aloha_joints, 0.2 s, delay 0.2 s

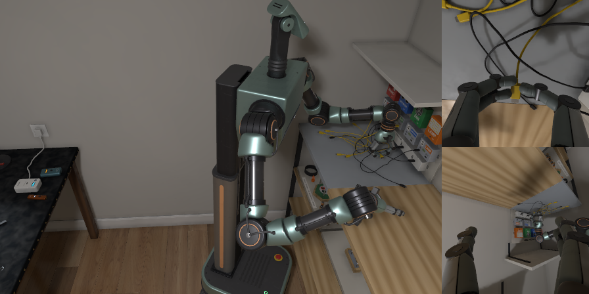R joints 11 41 122 86 -80 -127, 476 -177 286, 30 76 -58, -93 36 0, 126, tips 0 -75 146, 12 74 147, -12 74 147. L joints 17 27 92 31 -106 -149, 502 380 77, 4 -6 -100, 87 49 1, 7, tips 0 15 129, 12 -6 131, -12 -12 130. Torso joints 799. Base. Camera 324 -1096 1096, -32 73 -60, 91 40 0
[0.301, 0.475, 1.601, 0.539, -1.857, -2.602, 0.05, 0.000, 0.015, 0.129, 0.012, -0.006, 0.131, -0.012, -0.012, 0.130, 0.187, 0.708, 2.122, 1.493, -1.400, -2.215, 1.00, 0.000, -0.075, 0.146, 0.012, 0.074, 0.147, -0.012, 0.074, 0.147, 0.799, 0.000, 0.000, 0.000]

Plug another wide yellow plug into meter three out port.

[0.454, 0.392, 1.504, 0.420, -1.874, -1.999, 0.00, 0.000, -0.005, 0.116, 0.012, 0.012, 0.119, -0.012, 0.004, 0.120, 0.186, 0.710, 2.123, 1.494, -1.399, -2.214, 1.00, 0.000, -0.075, 0.146, 0.012, 0.074, 0.147, -0.012, 0.074, 0.147, 0.799, 0.000, 0.000, 0.000]
